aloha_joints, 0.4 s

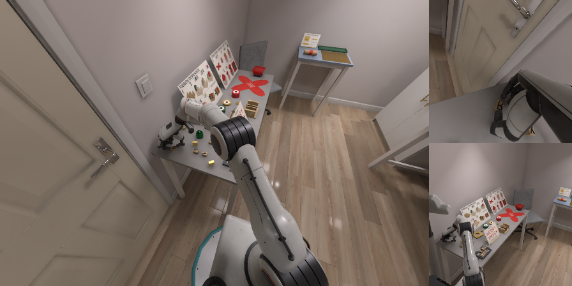R joints -46 53 65 21 73 -119, 444 594 18, 0 0 -100, -58 82 0, 19, tips 24 38 154, 24 95 156, 9 62 105, -14 57 94, -31 56 85. Torso joints 460. Base. Camera 14 184 721, 60 21 -77, 33 -95 0
[-0.805, 0.919, 1.127, 0.373, 1.277, -2.085, 0.14, 0.024, 0.038, 0.154, 0.024, 0.095, 0.156, 0.009, 0.062, 0.105, -0.014, 0.057, 0.094, -0.031, 0.056, 0.085, 0.460, 0.000, 0.000, 0.000]

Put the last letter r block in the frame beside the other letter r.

[-0.805, 0.921, 1.131, 0.380, 1.268, -2.084, 0.13, 0.024, 0.040, 0.154, 0.024, 0.093, 0.156, 0.009, 0.062, 0.105, -0.014, 0.057, 0.094, -0.030, 0.056, 0.085, 0.460, 0.000, 0.000, 0.000]
